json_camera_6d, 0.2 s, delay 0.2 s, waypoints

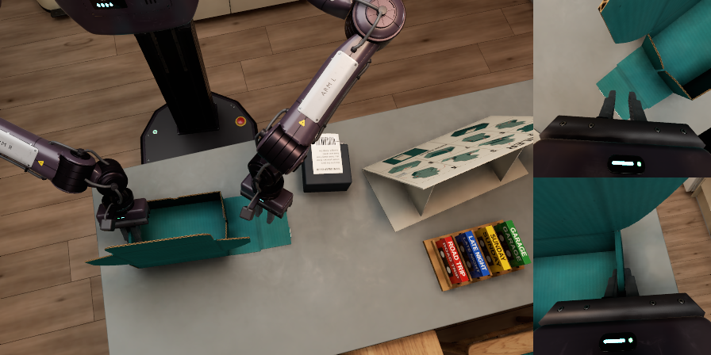R -333 162 1038, 8 78 62, -99 13 -5, 9. L -4 91 992, -4 55 83, -83 -48 27, 23. Base. Camera 1075, 0 -32 -95
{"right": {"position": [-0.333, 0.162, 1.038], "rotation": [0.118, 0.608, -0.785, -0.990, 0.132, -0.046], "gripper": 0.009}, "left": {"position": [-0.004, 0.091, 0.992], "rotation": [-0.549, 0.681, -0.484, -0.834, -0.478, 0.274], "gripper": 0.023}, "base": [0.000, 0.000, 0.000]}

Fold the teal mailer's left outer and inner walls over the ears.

{"right": {"position": [-0.335, 0.166, 1.045], "rotation": [0.114, 0.609, -0.785, -0.990, 0.134, -0.040], "gripper": 0.005}, "left": {"position": [0.031, 0.096, 1.008], "rotation": [-0.290, 0.746, -0.599, -0.957, -0.237, 0.167], "gripper": 0.012}, "base": [0.000, 0.000, 0.000]}
